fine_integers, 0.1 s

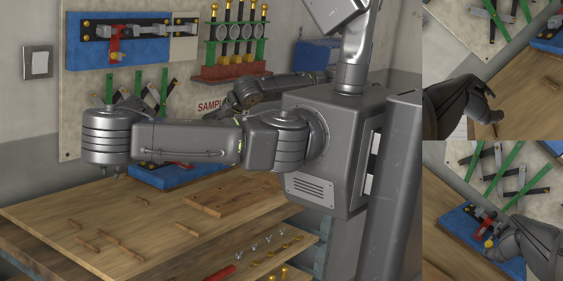R 539 -155 147, 3 9 -100, 100 1 3, 7, tips 13 24 104, 13 50 105, 6 37 56, -9 35 50, -18 34 45. L 543 211 135, 0 0 -100, -100 0 0, 16, tips 13 -19 105, 13 -60 106, 5 -36 62, -8 -33 56, -18 -33 50. Base. Camera -435 1039 636, 60 -74 -30, -76 -65 9
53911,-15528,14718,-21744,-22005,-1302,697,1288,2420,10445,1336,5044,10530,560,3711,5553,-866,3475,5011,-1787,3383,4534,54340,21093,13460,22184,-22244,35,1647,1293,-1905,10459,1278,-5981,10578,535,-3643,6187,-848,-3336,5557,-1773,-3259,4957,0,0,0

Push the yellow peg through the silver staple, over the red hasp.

56016,-13319,14752,-22869,-23225,1228,0,1279,2978,10316,1418,4464,10350,553,3707,5538,-886,3496,4997,-1744,3380,4520,54339,21113,13481,22179,-22243,41,1586,1294,-1893,10456,1270,-5994,10578,530,-3655,6135,-855,-3337,5559,-1747,-3252,4950,-4,2,2
